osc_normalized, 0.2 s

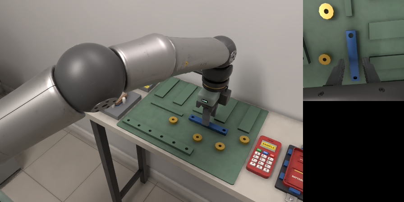R 629 -299 897, 1 0 -100, 100 0 1, 36. Base. Camera 98 -479 1439, 60 45 -66, 57 -82 -4

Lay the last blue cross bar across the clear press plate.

[0.000, -0.001, -0.075, 0.000, 0.000, 0.000, 0.35, 0.000, 0.000, 0.000]
